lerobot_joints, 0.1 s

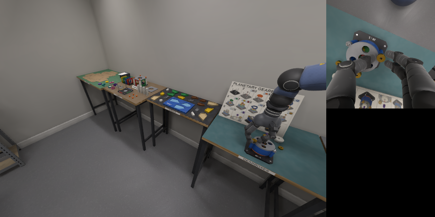R joints -3 118 -13 123 -62 15 65, 492 -623 96, -1 1 -100, 51 86 0, 23, tips 0 -24 176, 15 21 178, -15 22 178. Torso joints 580. Base. Camera 140 -24 615, 82 -15 -56, -18 -98 -1
{"j1.pos": -2.7, "j2.pos": 118.2, "j3.pos": -13.0, "j4.pos": 122.9, "j5.pos": -61.7, "j6.pos": 15.4, "j7.pos": 64.8, "grip.pos": 15, "thumb_x.pos": 0.0, "thumb_y.pos": -23.8, "thumb_z.pos": 176.4, "index_x.pos": 15.2, "index_y.pos": 21.4, "index_z.pos": 177.7, "middle_x.pos": -15.2, "middle_y.pos": 21.6, "middle_z.pos": 177.9, "t1.pos": 579.8, "forward.pos": 0.0, "left.pos": 0.0, "turn_left.pos": 0.0}

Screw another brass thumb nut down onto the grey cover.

{"j1.pos": -3.0, "j2.pos": 119.9, "j3.pos": -14.3, "j4.pos": 123.0, "j5.pos": -59.1, "j6.pos": 16.0, "j7.pos": 41.4, "grip.pos": 15, "thumb_x.pos": 0.0, "thumb_y.pos": -23.4, "thumb_z.pos": 176.8, "index_x.pos": 15.2, "index_y.pos": 21.7, "index_z.pos": 177.7, "middle_x.pos": -15.2, "middle_y.pos": 21.9, "middle_z.pos": 177.9, "t1.pos": 578.8, "forward.pos": -0.1, "left.pos": 0.0, "turn_left.pos": 0.0}
